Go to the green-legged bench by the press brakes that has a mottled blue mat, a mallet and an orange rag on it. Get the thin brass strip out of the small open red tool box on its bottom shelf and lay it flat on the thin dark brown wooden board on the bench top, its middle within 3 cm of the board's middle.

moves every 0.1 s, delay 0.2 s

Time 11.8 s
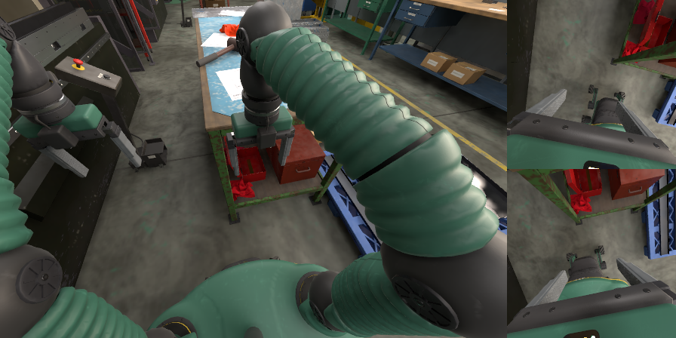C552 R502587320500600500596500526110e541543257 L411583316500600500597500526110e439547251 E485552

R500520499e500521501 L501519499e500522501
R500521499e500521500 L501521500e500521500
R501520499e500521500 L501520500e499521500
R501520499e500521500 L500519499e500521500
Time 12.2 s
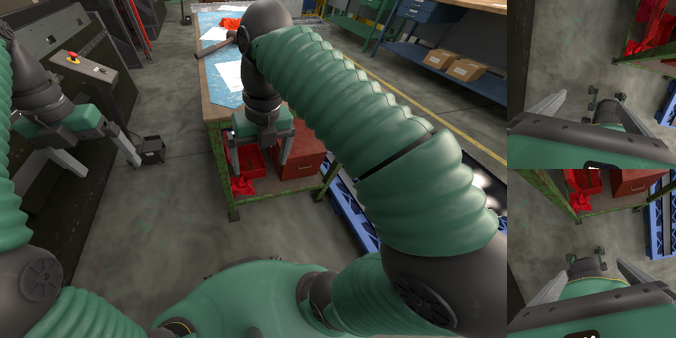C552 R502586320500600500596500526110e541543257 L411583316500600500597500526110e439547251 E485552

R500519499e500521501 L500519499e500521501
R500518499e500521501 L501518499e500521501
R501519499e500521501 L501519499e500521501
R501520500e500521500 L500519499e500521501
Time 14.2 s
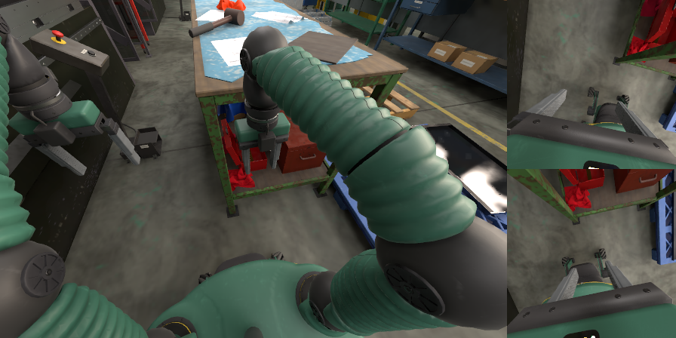C552 R503596326500600499596500526060e541543259 L411581316500600500597500526110e439548252 E485552

R504547524
R504547524
R504547524
R503547524
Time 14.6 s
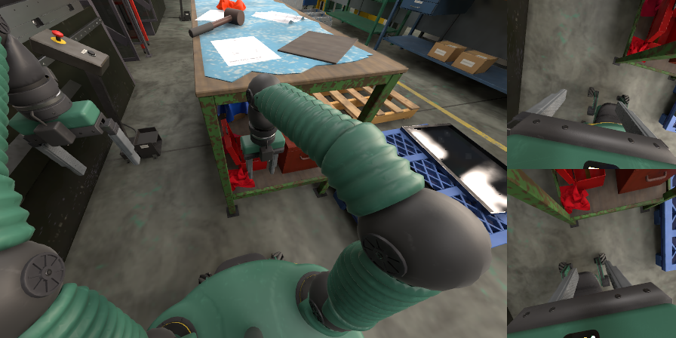C552 R504616335501600499596500526060e538544265 L411581316500600500597500526110e439548252 E485552

R503548524
R504548523
R504547524
R504547524
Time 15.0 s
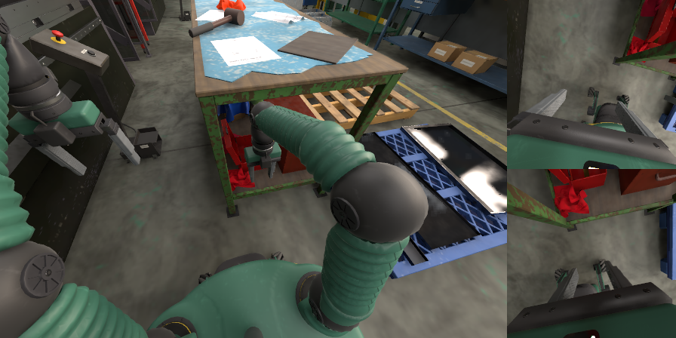C552 R506637346501600499596500526060e535547275 L411581316500600500597500526110e439548252 E485552

R503547525
R503545527
R502543530
R500541533
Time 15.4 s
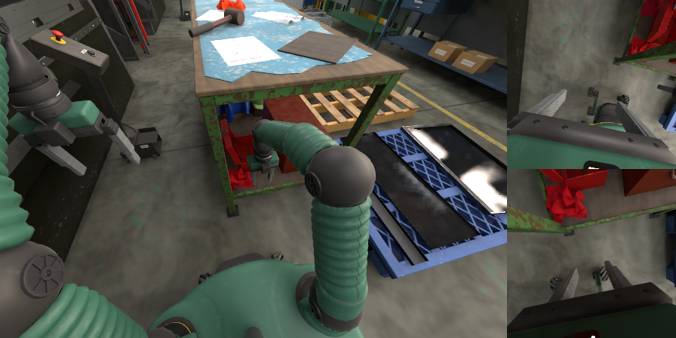C552 R507657356501600498597500526060e531553289 L411581316500600500597500526110e439548252 E485552

R498538537
R498536540
R497535541
R497535541
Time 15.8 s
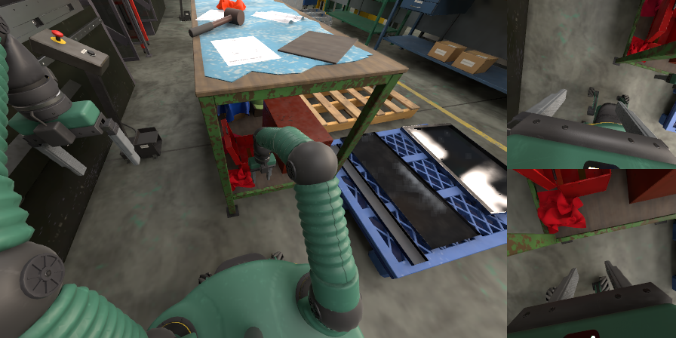C552 R507675370501600498597500526060e527565304 L411581316500600500597500526110e439548251 E485552

R497534540
R498531537
R498526531
R498518522
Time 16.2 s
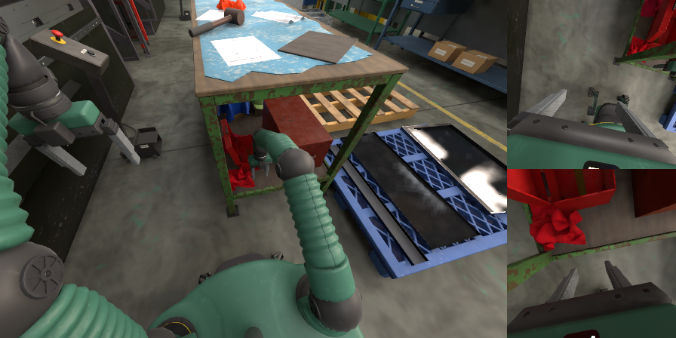C552 R506690387501600498597500526060e525584318 L411581316500600500597500526110e439548251 E485552

R498510514
R499503507
R500500503
hold
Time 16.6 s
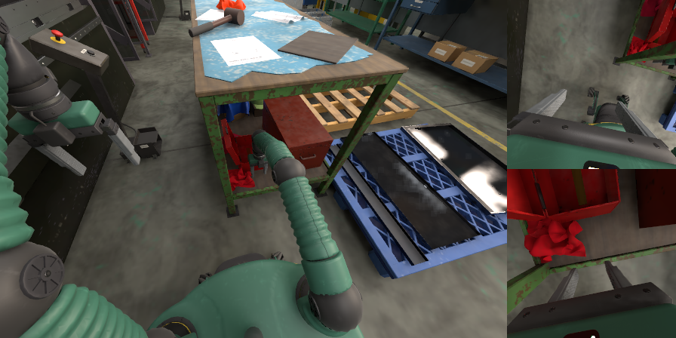C552 R505697395500600499596500526060e524600325 L411581316500600500597500526110e439548251 E485552

hold
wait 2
R500498499
R500497499
hold
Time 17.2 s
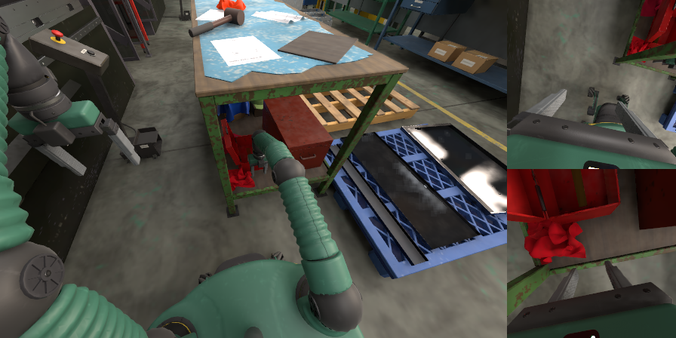C552 R506697395500600500597500526060e524601325 L411581316500600500597500526110e439548251 E485552

hold
R500498499
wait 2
B503500500
B512500499
B525501497
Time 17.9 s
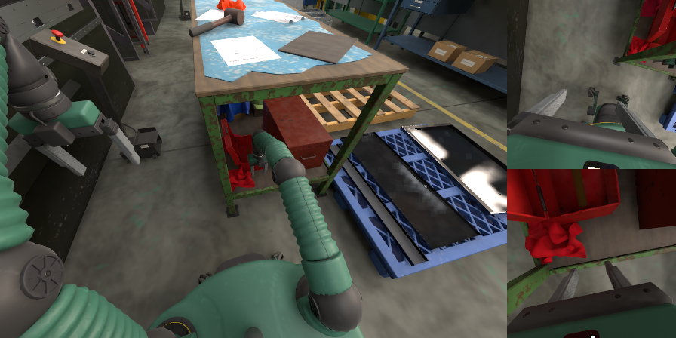C552 R505697395500600500597500526060e524600325 L411581316500600500597500526110e439548251 E485552

B538502496
B548502496
B555502495
B560502494
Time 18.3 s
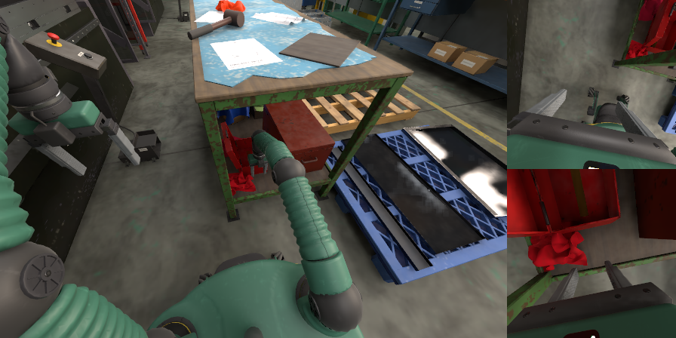C552 R505697396500600500596500526060e524600325 L411581316500600500597500526110e439548252 E485552

B561502494
B560502495
B555502495
B547502495
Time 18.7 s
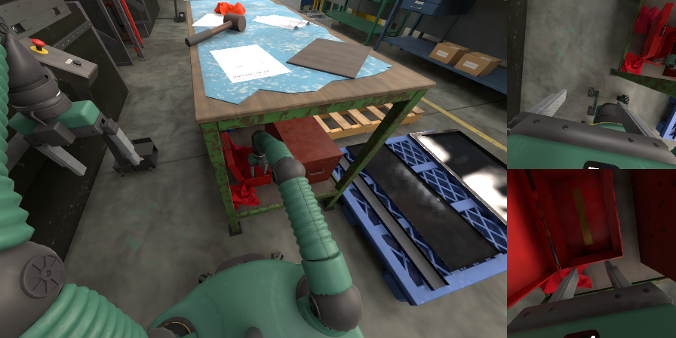C552 R505697395500600499597500526060e524600325 L411582316500600500597500526110e439548251 E485552

B537502497
B525501498
B511501499
hold
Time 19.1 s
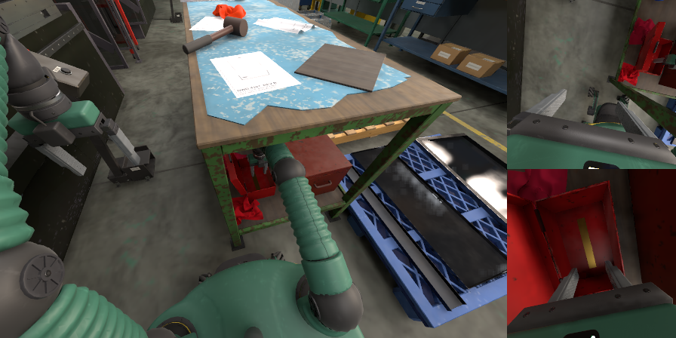C552 R505697395500600499597500526060e524600324 L411582315500600500597500526110e439548251 E485552

hold
hold
hold
hold
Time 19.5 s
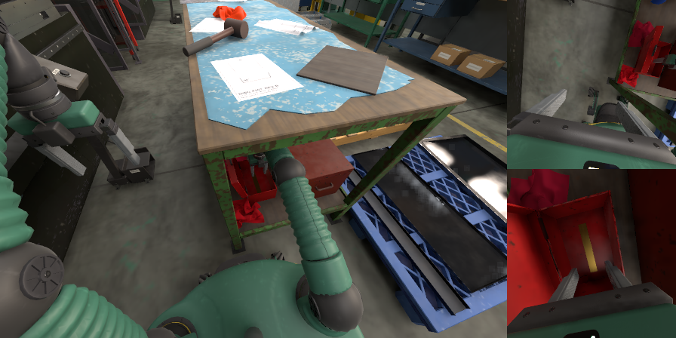C552 R505696395500600500597500526060e524600325 L411581316500600500597500526110e439548251 E485552

R500504497
R500512495
R500524493
R499534491
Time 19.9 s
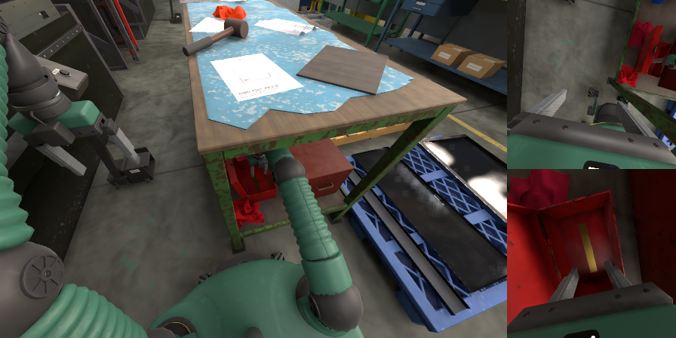C552 R505697395500600500597500526060e524600325 L411581316500600500597500526110e439548251 E485552

R499543491
R500545494
R500543497
R500537499
